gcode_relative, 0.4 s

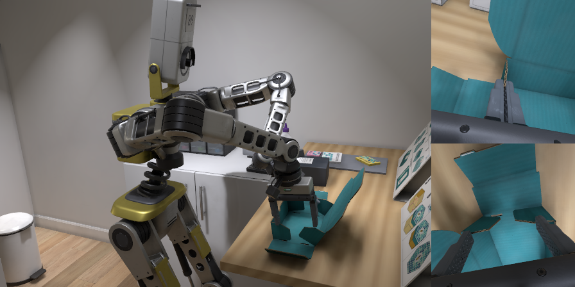R 487 -108 934, 14 11 -98, -99 -1 -14, 91. L 502 77 911, 79 2 -61, 2 -100 0, 2. Base. Camera 715 -1044 1450, -42 86 -29, 90 43 -4

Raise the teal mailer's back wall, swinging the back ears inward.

T1 G91 G1 X1.6 Y0.1 Z-8.7 A-0.1 B7.2 C0.0 S91.7
T2 G91 G1 X-3.2 Y-1.1 Z-0.7 A-0.4 B-3.1 C-0.1 S0.0
